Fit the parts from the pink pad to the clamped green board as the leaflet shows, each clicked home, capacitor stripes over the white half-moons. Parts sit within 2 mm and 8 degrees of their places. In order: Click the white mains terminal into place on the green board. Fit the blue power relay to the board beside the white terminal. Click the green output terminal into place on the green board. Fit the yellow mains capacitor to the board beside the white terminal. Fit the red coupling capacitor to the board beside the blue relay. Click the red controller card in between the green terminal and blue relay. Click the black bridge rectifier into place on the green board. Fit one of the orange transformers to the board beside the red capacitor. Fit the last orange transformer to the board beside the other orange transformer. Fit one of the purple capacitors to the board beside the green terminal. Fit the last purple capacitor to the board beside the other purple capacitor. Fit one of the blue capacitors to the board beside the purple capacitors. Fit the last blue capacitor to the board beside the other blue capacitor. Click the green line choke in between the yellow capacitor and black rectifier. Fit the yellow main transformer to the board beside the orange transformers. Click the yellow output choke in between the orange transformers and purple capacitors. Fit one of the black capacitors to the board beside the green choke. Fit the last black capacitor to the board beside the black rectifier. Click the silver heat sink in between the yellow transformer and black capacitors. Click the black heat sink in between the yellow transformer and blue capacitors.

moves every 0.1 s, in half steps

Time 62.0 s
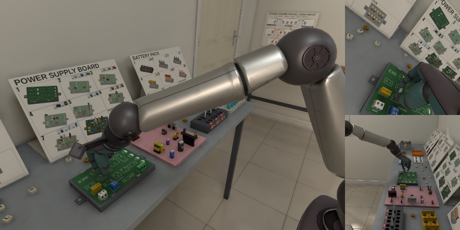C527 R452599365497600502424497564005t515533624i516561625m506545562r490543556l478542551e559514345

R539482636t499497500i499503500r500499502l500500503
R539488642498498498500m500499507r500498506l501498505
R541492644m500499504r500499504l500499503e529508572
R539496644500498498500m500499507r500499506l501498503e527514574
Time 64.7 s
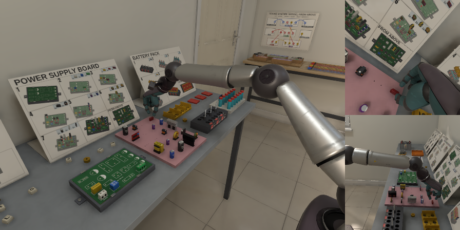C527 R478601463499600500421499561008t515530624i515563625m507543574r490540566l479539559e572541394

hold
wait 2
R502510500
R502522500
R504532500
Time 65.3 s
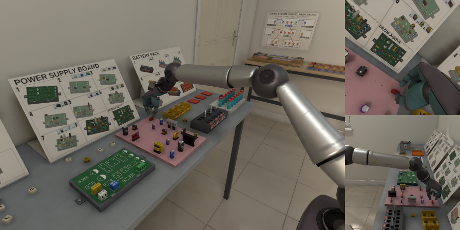C527 R477602463499600500421499561008t515530624i515563625m507543574r490540566l479539559e571541395

R504532500
R502522498
R502512498
hold
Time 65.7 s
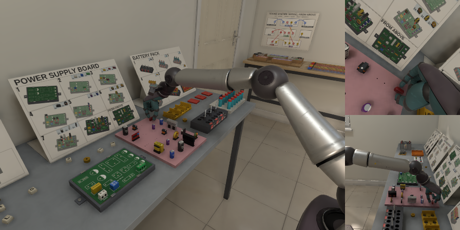C527 R478607463499600500421500561008t515530624i515563625m507543574r490540566l479539559e572542395

Rt500504500i500495500
hold
Rt500504500i500495500
Rt500504500i501495500
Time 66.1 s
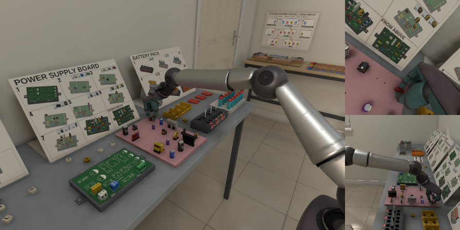C527 R478607463499600500421499561002t515534624i516559626m507543574r490540566l479539559e572542395

Rt500504500i501495500
Rt500501500i500498500
Rt501505498i501494498m500500499r500500499
Rt501510497i502490496m500500497r500500497l500501498
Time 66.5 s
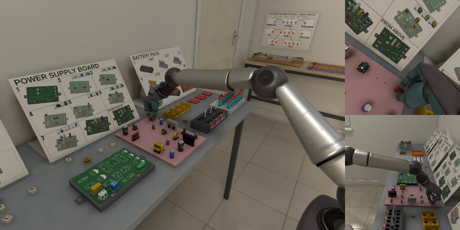C527 R478607463499600500421499561000t515535625i516557626m507543574r490540566l479539559e572542395

R502496498t501513496i502487495l501500497
R502480496t501512496i502488495m500500497r500500497l501501497
R499460490t501513495i502487495m500500497r500500497l501501498
R493444460t501513496m500500497r500500497l500500498
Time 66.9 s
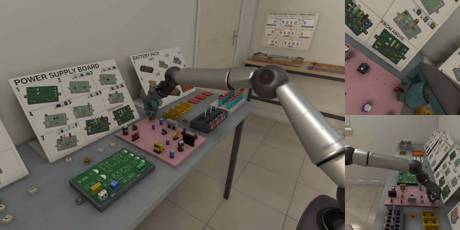C527 R478605463499600500421499561000t515536624i516556625m507544570r490540562l479540556e572541395

R485440425m500500497r500500497l500500498
R477450393
R474464373t502513496m500500497r500501497l500501498
R471478364
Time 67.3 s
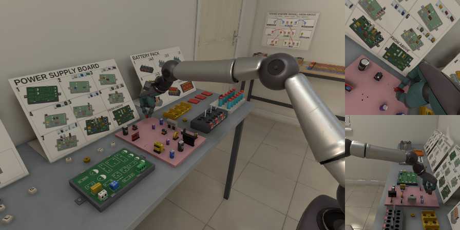C527 R474597449499600500421499561000t515536624i516556625m507544566r491541559l479540553e573531387

R471486360500502500500m500500497l500501498e498438434
R471492358m500501498r499501498
R473496357500502500500
R473498359
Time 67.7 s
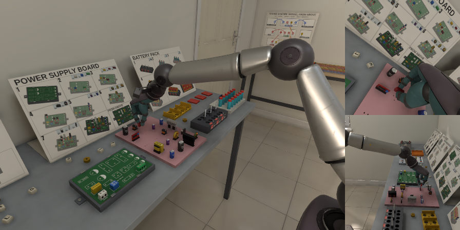C527 R469595427499600501421499562000t515536624i516556625m507545564r490542556l478541551e572521376

R471500358500502500500
R471500360
R471500360
R471498360
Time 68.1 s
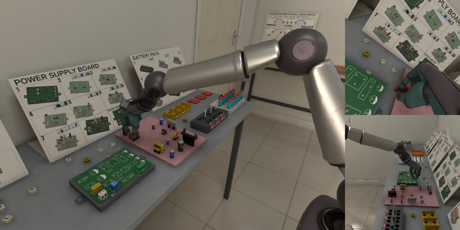C527 R465595404499600501422499562000t515536624i516556625m507545564r490542556l478541551e569515364

R471498360500502502500
R471502360e480486437
R473506359e476490441
R473512363e472496444
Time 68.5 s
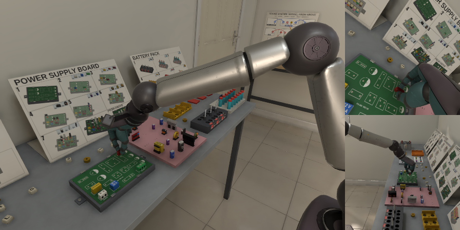C527 R460596382498600501422498563000t515536624i516556625m507545564r490542556l478541551e566512354

R474520371500502500500e471502448
R480532399e469508458
R488540431e472510472
R496530464e481508485
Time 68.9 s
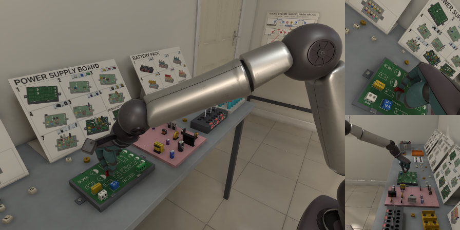C527 R456600365499600501423498564000t515536624i516556625m507545564r490542556l478541551e561513346

R499516482e490504493
R502506494500500502500e496502498
hold
R502500500
